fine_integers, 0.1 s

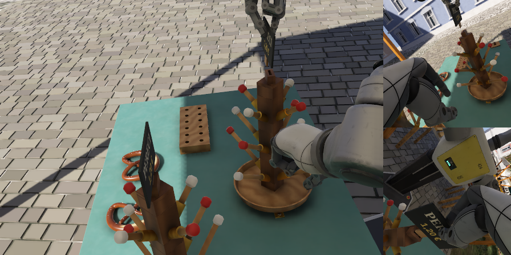R 498 -93 463, 10 40 -91, -97 24 0, 0, tips 17 41 134, 18 56 135, 7 49 68, -11 47 60. L 579 207 321, -8 -28 -96, -27 93 -25, 12, tips 15 -31 134, 16 -71 136, 7 -47 80, -11 -44 71. Base. Camera 835 669 772, -15 -83 -54, -96 25 -13
49850,-9327,46337,-17109,21928,3781,0,1704,4128,13388,1786,5626,13527,711,4874,6752,-1090,4675,6040,57892,20698,32150,3907,-29712,4161,1178,1530,-3079,13416,1629,-7065,13583,715,-4689,7969,-1091,-4377,7094,0,0,0

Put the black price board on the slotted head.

50380,-8277,45266,-17028,21897,3773,0,1703,5424,12986,1973,4505,13062,710,4784,6804,-1089,4681,6039,57904,20749,32147,3908,-29713,4173,1197,1506,-3105,13423,1618,-7038,13580,709,-4697,7988,-1089,-4362,7068,6,8,1
